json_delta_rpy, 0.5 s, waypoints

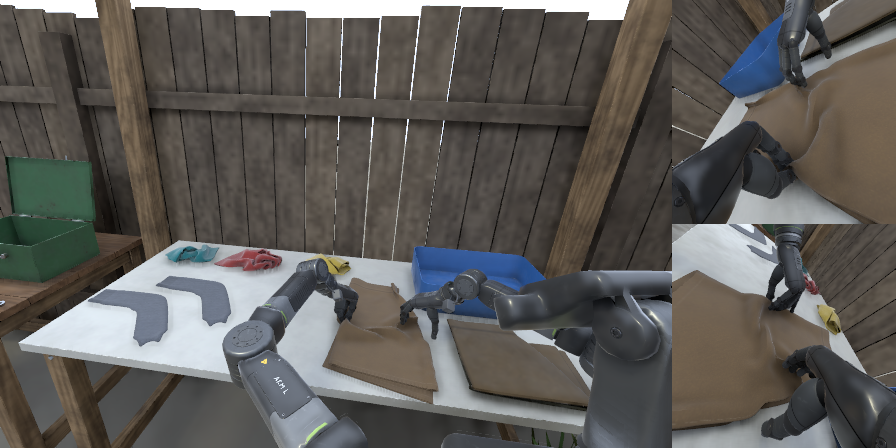R 650 84 34, 2 4 -100, 50 86 5, 82, tips 15 -2 125, 21 95 126, 4 95 126, -12 96 122, -28 96 106. L 664 304 25, 3 -4 -100, -64 77 -5, 0, tips 16 -34 124, 22 -48 125, 7 -49 126, -13 -47 122, -28 -88 110. Base. Camera -141 254 641, 93 11 -35, 13 -99 4

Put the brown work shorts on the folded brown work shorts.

{"right": {"position": {"x": -2.5, "y": 1.0, "z": -20.8}, "rotation": {"roll": 0.0, "pitch": 0.1, "yaw": 0.0}, "thumb": {"thumb_x": 0.2, "thumb_y": -0.3, "thumb_z": -0.7}, "index": {"index_x": -0.1, "index_y": -0.1, "index_z": 0.0}, "middle": {"middle_x": 0.0, "middle_y": 0.2, "middle_z": 0.0}, "ring": {"ring_x": 0.0, "ring_y": 0.2, "ring_z": 0.0}, "little": {"little_x": 0.5, "little_y": -0.4, "little_z": 0.1}}, "left": {"position": {"x": 0.1, "y": -0.1, "z": -0.3}, "thumb": {"thumb_x": 3.9, "thumb_y": -36.3, "thumb_z": -17.7}, "index": {"index_x": -3.3, "index_y": 19.2, "index_z": -9.9}, "middle": {"middle_x": -1.7, "middle_y": 10.5, "middle_z": -5.7}, "ring": {"ring_x": 0.1, "ring_y": 0.5, "ring_z": -0.2}, "little": {"little_x": 0.3, "little_y": -0.7, "little_z": 0.1}}}
